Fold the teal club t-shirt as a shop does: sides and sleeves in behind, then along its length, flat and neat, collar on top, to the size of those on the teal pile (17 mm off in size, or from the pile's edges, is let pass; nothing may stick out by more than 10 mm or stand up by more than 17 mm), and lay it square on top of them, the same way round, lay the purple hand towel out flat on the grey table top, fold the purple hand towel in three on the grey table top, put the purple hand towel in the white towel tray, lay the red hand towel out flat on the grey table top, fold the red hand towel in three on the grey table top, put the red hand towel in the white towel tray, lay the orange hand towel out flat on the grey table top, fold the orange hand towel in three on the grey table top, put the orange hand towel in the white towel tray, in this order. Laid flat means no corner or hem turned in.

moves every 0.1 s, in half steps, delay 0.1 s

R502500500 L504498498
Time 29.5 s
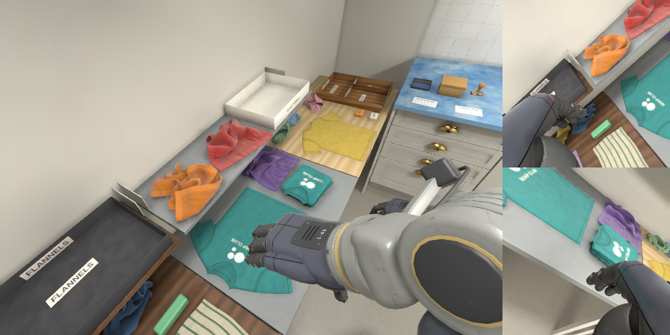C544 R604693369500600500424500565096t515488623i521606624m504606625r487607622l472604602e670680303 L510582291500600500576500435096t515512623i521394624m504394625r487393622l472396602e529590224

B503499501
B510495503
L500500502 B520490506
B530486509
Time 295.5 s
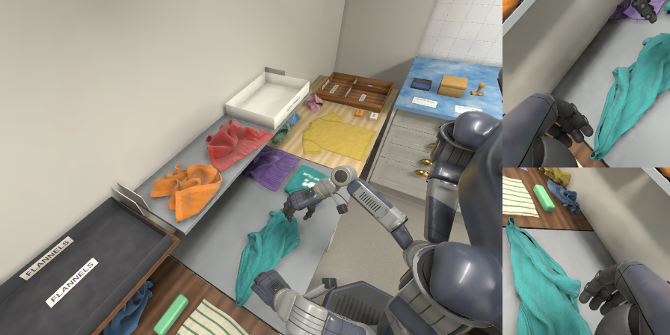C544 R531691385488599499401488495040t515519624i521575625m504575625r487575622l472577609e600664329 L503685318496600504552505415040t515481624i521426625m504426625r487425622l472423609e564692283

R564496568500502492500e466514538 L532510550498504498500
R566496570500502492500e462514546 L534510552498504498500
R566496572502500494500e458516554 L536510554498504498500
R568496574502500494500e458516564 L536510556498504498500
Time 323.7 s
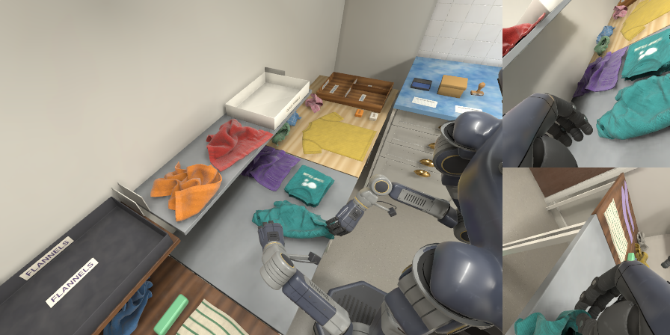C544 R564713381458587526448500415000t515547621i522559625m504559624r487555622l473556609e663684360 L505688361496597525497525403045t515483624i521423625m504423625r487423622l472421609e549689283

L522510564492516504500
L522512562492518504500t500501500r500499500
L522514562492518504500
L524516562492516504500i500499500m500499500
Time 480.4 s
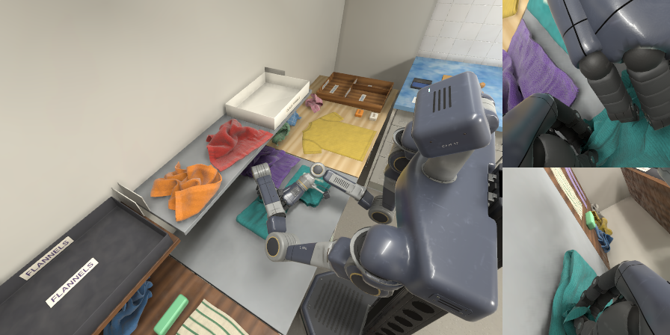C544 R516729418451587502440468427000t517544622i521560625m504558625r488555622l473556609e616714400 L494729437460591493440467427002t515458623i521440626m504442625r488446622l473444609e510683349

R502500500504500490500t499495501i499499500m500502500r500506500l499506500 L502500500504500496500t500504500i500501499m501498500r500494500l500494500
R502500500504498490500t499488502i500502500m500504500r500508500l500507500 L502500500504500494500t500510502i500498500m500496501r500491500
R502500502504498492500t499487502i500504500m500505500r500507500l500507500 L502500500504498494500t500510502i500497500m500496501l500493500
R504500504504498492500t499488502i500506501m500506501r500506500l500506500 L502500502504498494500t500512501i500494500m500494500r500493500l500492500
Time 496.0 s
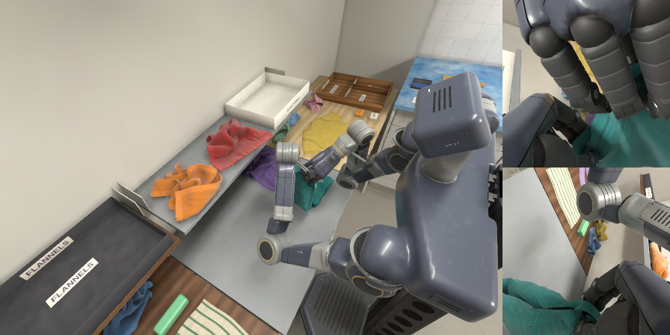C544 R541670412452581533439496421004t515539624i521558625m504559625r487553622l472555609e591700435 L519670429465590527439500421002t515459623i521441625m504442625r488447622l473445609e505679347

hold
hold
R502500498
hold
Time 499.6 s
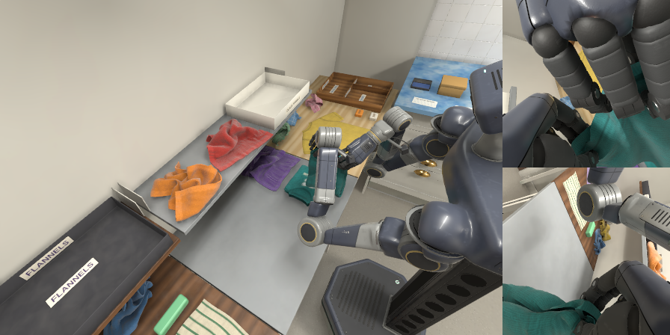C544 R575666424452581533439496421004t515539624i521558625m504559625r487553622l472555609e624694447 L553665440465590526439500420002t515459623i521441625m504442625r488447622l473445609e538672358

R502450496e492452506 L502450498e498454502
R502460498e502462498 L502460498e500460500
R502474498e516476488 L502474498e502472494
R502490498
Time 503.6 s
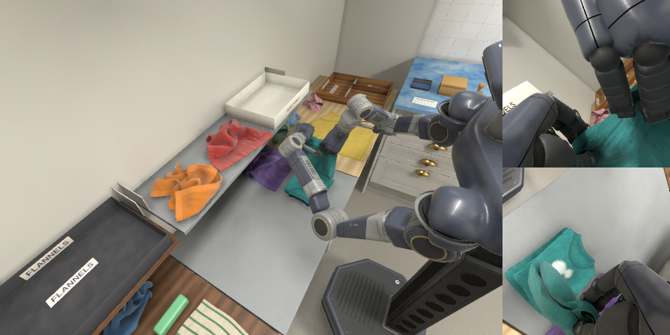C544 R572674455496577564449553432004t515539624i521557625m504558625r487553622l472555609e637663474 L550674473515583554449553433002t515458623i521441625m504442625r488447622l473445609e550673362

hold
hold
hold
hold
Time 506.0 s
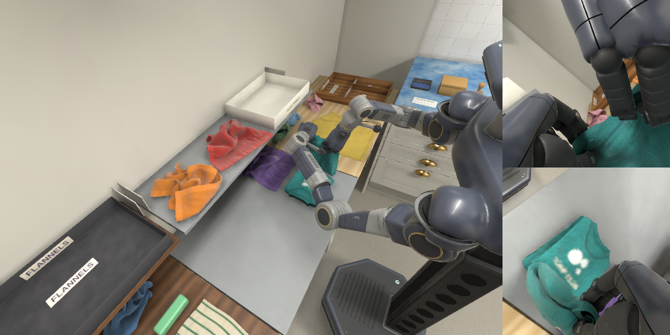C544 R578682466496577564449553432004t515539624i521557625m504558625r487553622l472555609e655659477 L556682484515583554448553433002t515458623i521441625m504442625r488447622l473445609e554671369

R498516496 L498516496
R498516494 L498516494
R496516492 L498516492
R496516490 L496516490
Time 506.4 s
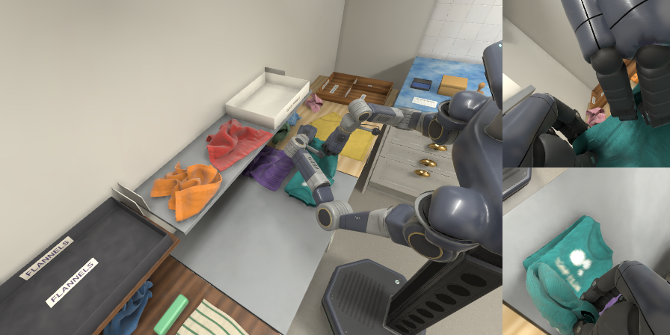C544 R577686465496577564449553432004t515539624i521557625m504558625r487553622l472555609e655661476 L556686483515583554448553433002t515458623i521441625m504442625r488447622l473445609e555672368

R496514488 L494514488
R494512488 L492512488
R492512486 L492510486
R490512482 L490512482500502500500
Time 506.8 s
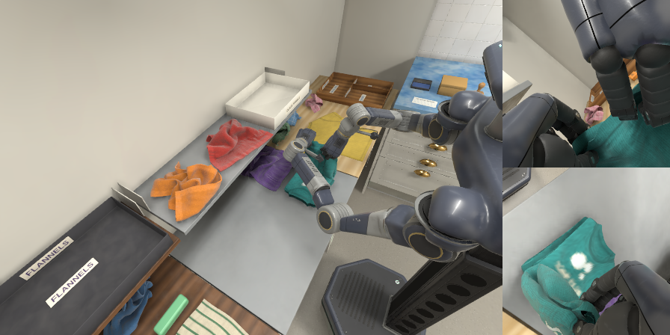C544 R576689464496577564449553433004t515539624i521557625m504558625r487553622l472555609e654662475 L554689482515583554449553433002t515458623i521441625m504442625r488447622l473445609e555673366

R486510478 L488510478
R484508474500502498500 L484508474
R484508472 L482508470500500498500
R482508470 L482508468498500498500
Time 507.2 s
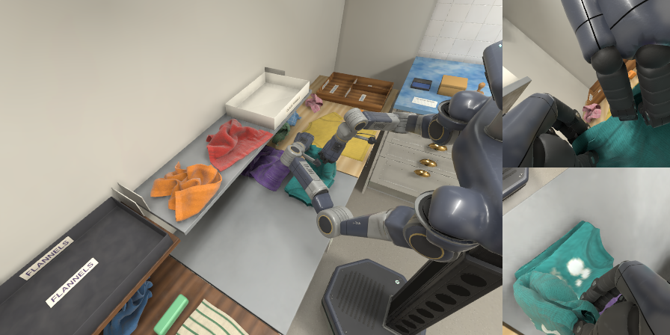C544 R573692459497577564448553433004t515539624i521557625m504558625r487553622l472555609e649663475 L551692477516583554448553433002t515458623i521441625m504442625r488447622l473445609e554676363

R482506468 L482506470
R488502478 L490502480
hold
hold
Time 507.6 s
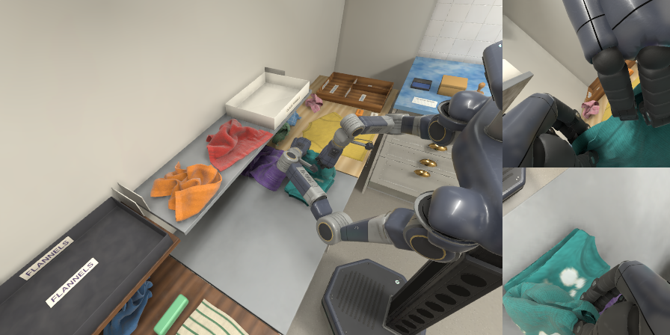C544 R570693454497577564448553433004t515539624i521557625m504558625r487553622l472555609e645664474 L548693472516583553449553433002t515458623i521441625m504442625r488447622l473445609e554677360

R502498500498500500500
hold
hold
hold
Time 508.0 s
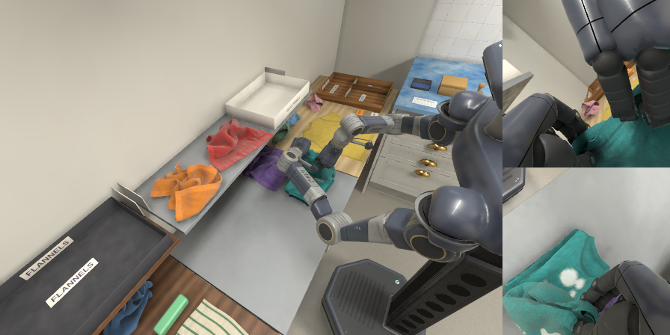C544 R570693454497578563448553432004t515539624i521557625m504558625r487553622l472555609e645664474 L548693472516583553448553432002t515458623i521441625m504442625r488447622l473445609e554677360

hold
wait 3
R492506484 L492506484
R484514472 L484514472500502498500
R480518468500502498500 L480518468
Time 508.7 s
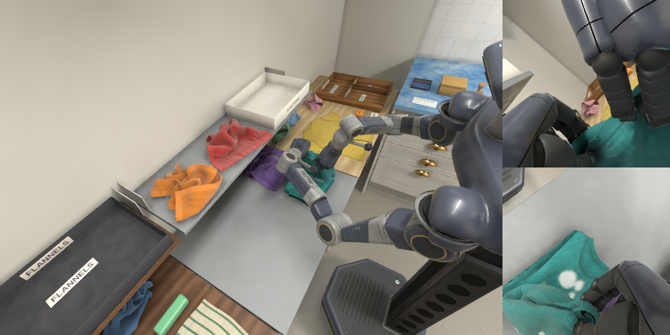C544 R568695452497578563448553433004t515539624i521557625m504558625r487553622l472555609e643665474 L546695470517583553448553433002t515458623i521441625m504442625r488447622l473445609e554678359

R482518470e470500496 L480518470
R484516472498500498500 L482516472
R484516474 L484516472
R486518474498502500500 L486518474498500500500
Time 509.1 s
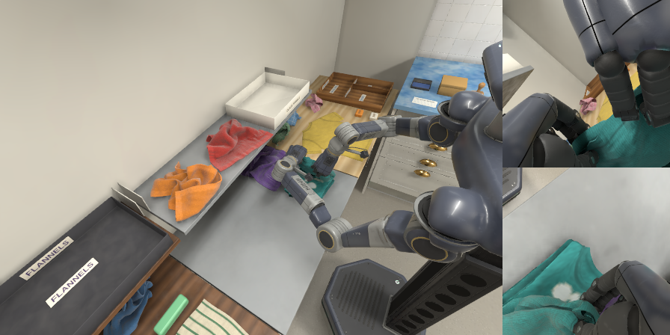C544 R564699446499578562449553432004t515539624i521557625m504558625r487553622l472555609e637665472 L542699464517583553448553433002t515458623i521441625m504442625r488447622l473445609e554680355

R486518476 L486518476
R486518478 L486518476
R486520478500500498500 L488520478500502498500
R488520478 L488520478
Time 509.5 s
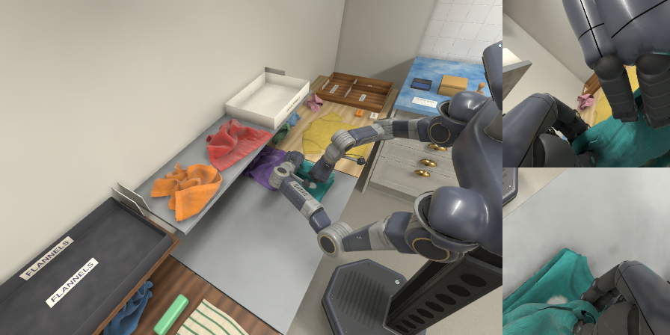C544 R560704441501579562449553433004t515539624i521557625m504558625r487553622l472555609e632667470 L539704459519583552448553433002t515458623i521441625m504442625r488447622l473445609e554682352

R488520478 L486520478
R488520480 L488520480
R490520482 L490520482498500500500
R490522482498500500500 L490522482
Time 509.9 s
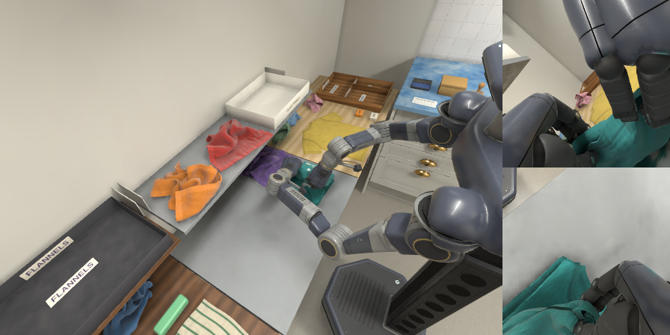C544 R558708437501579562449553433004t515539624i521557625m504558625r487553622l472555609e629669468 L536708455519584551448553433002t515458623i521441625m504442625r488447622l473445609e554683351

R490522482 L490522482
R492522484 L490522482
R494522484500500500500 L492522484500502498500
R496512490 L496512490
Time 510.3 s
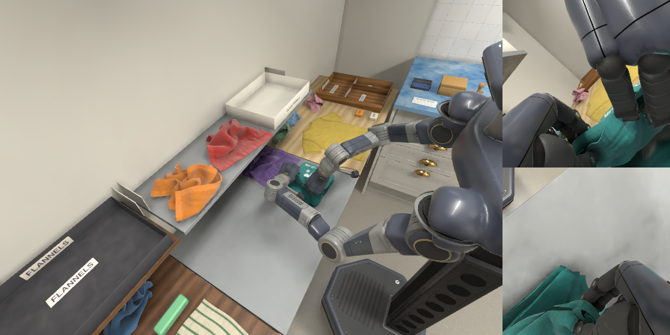C544 R556714434501579561449553432004t515539624i521557625m504558625r487553622l472555609e627671465 L534714452520584551448553433002t515458623i521441625m504442625r488447622l473445609e554683349

R498502496 L500502496500500500500
hold
hold
hold
hold
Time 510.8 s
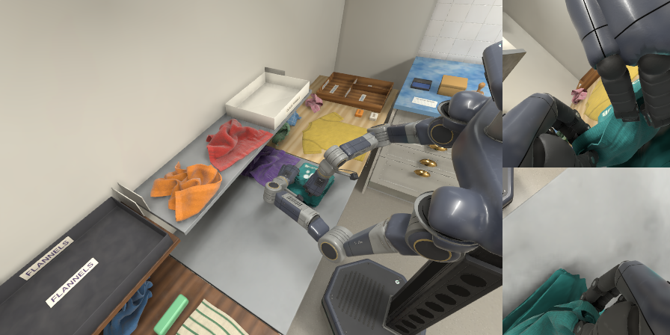C544 R555714434501579561449553432004t515539624i521557625m504558625r487553622l472555609e627671465 L533714451520584551448553433002t515458623i521441625m504442625r488447622l473445609e554683349

R502498500
R504498500
hold
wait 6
R498506494502502498500 L498506494502500498500
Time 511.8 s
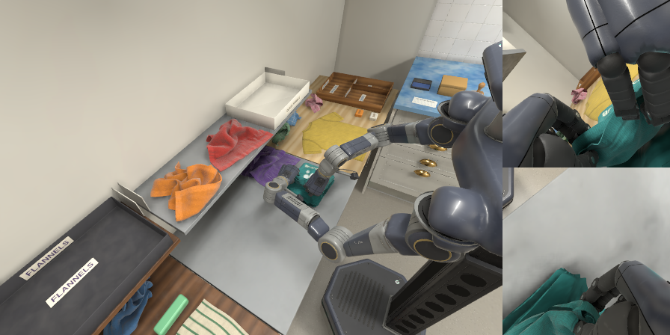C544 R556714434501579561449553432004t515539624i521557625m504558625r487553622l472555609e627671465 L533714451520584551448553433002t515458623i521441625m504442625r488447622l473445609e554683349

R496514492504502496500 L496514490504500496500
R494518490506500494500 L494516490506500496500
R494518488506500494500 L494516490506500496500
R494516490506500496500 L494516490506500494500
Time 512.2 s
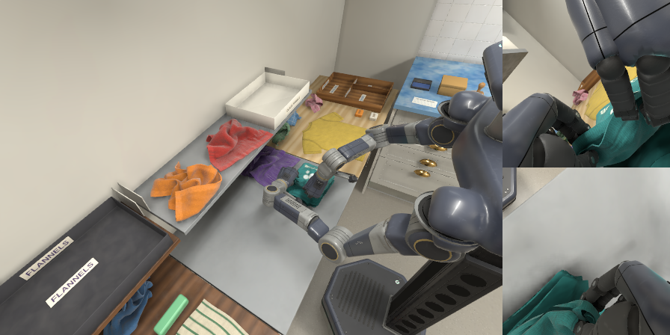C544 R555717432504577564450557435004t515539624i521557625m504558625r487553622l472555609e623671463 L532717450522582554450557435002t515458623i521441625m504442625r488447622l473445609e554683349

R496516490506500496500 L494516488506500494500
R496516490506500496500 L496516490506502496500
R496516490504500496500 L496516490504502496500
R494516490504500494500 L496516490504500496500
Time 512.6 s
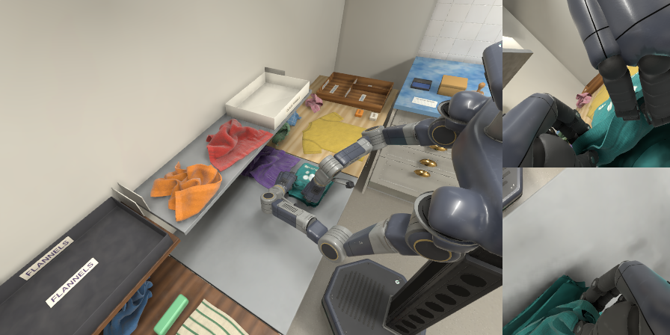C544 R553721431507574567452561437004t515539624i521557625m504558625r487553622l472555609e619671461 L531721448525578557452561438002t515458623i521441625m504442625r488447622l473445609e553682350

R494516490506502496500 L496516490504500496500
R498510494504502498500 L498508494
L500500496
R502498498 L502498498500500500500
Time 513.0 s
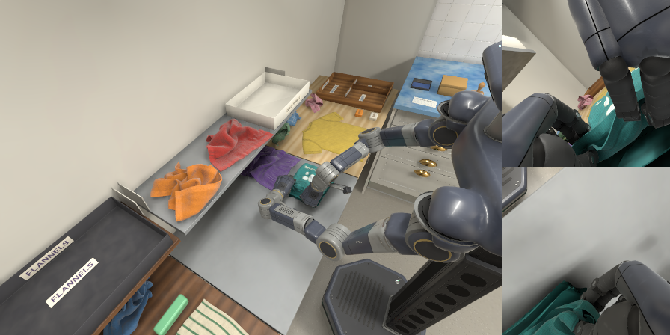C544 R552724429510572569453565440004t515539624i521557625m504558625r487553622l472555609e616671459 L530723447527576559453564439002t515458623i521441625m504442625r488447622l473445609e552682351

hold
hold
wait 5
Rt500506498i499496499 Lt501496499i500504499
Rt500505499m500499500 Lt500497499i500503499
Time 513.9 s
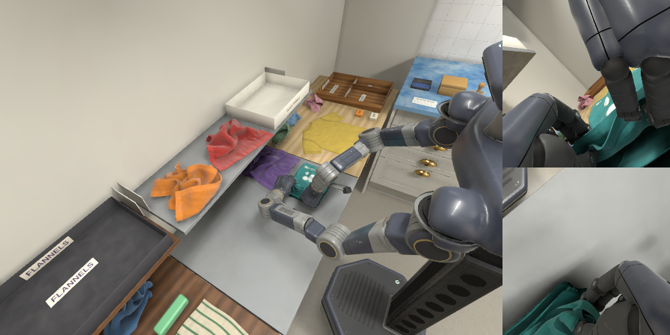C544 R552723429510572569453564439004t515539624i521557625m504558625r487553622l472555609e616671459 L530723447528576559453564439002t515458623i521441625m504442625r488447622l473445609e552682351

Lm500502499
R500498498t500502499i500498499r500502500l500502500 L502498496t501500500i500502500m500501500r500498500l500498500
Rt500498500i500501500m500501500r500505500l500505500 Lt500504501i500501500m500499500r500495500l500495500
Rt500496500i500502500r500506500l500506500 Lt500507501i500500501m500498500r500494500l500494500
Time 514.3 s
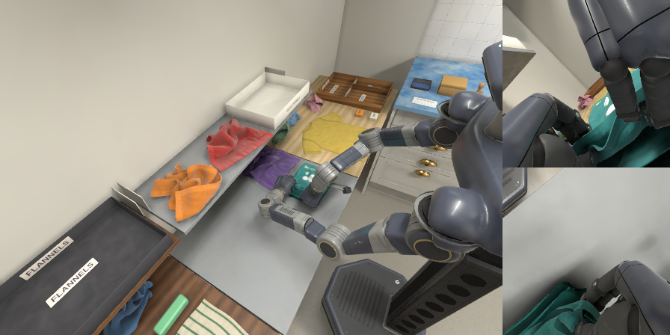C544 R552723429510572569453564439006t515538624i521558625m504559625r487555622l472557609e616671459 L530723447528576559453564439004t515460623i521441625m504442625r488445622l473443609e553682350

R502498498t500494500i500504500m500503500r500507500l500507500 L500496498t499509501i500497500m500496500r500493500l500493500
Rt500494500i500504500
R500498496t500494500i500505500m500504500r500505500l500505500 L500496496t500505500i500495500m500495500r500495500l500495500
R500496496t500497500 Li500497500l500496500
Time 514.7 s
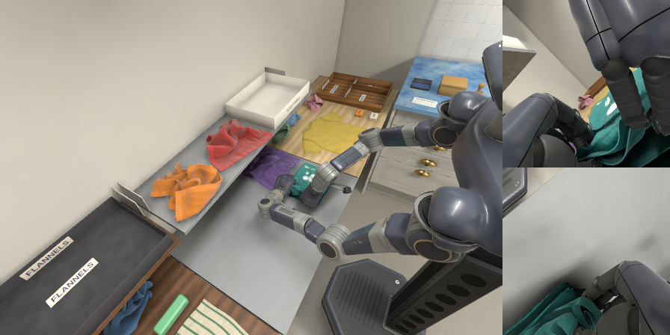C544 R552723429510572569453564439017t514531624i521562625m504562625r487562622l472565609e616671459 L530723446528576559453564439016t515469624i521438625m504438625r488438622l473436609e552682350

R500496496t501497500i500503500m500504500r500504500l500504500e492492502 L500498494t500503500i500497500m500496500r500496500l500496500
R498498494 L498498494
R496498494t500497500i500503500m500503500r500503500l500503500 L498496492t500503500i500497500m500497500r500497500l500497500
R496498492 L498496492
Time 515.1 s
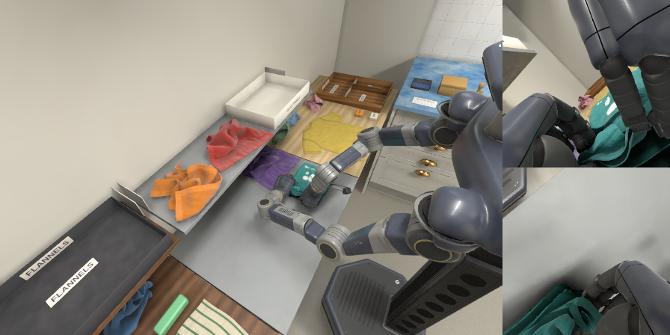C544 R551723428510572569453564439023t515528624i521566625m504566625r487567622l472569609e614670459 L529723445528576559453564439023t515472624i521434625m504434625r488434622l473432609e552682350

R496498490 L496498490m500499500
R496498488 L496498488
R496500488 L494498488
R494500486 L494498488
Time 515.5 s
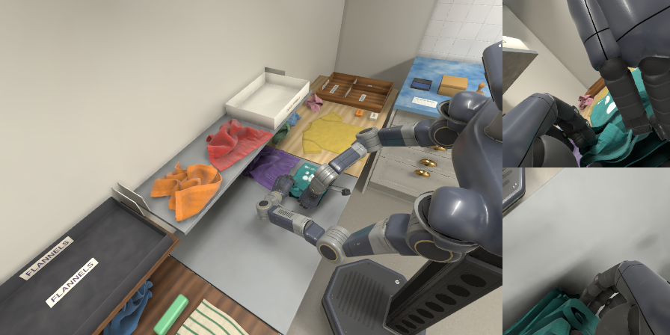C544 R550723426510572569453564440026t515526624i521567625m504567625r487568622l472570609e613670457 L528723443528576559453564439026t515473624i521433625m504433625r488432622l473430609e552682349

R492500486 L492498486
R492498486 L492500484
R492500484 L492500484
R492500484 L492498484
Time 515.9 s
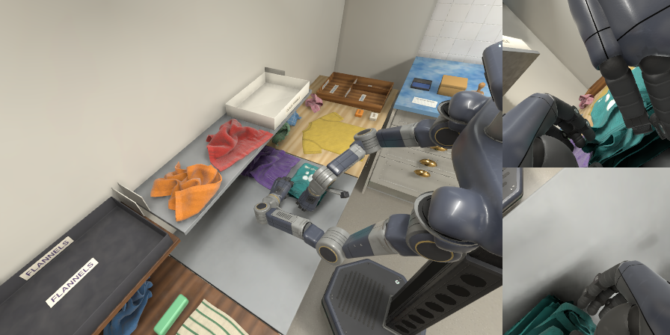C544 R548723422510572569453564440026t515526624i521567625m504567625r487568622l472570609e610670455 L525723440528576559453564439026t515473624i521433625m504433625r488432622l473430609e551682347

R492500484 L492498484
R492500482 L492500482
R490500482 L490500482
R488500482 L488500482
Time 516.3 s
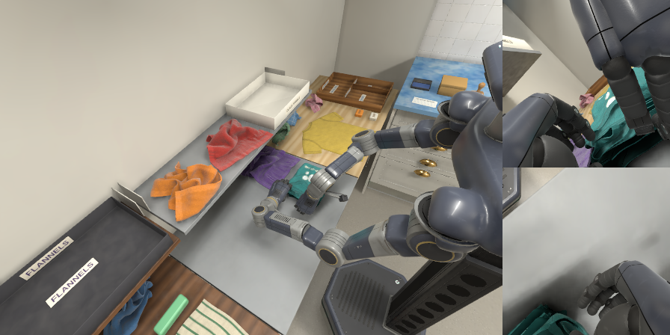C544 R545723418510572569453564440026t515526624i521567625m504567625r487568622l472570609e606669452 L523723436528576559453564439026t515473624i521433625m504433625r488432622l473430609e551682346

R488500480 L488500480e486492492
R490500480 L488500480
R490498480498500502500 L488498480
R488492480494500504500 L490492480494500504500
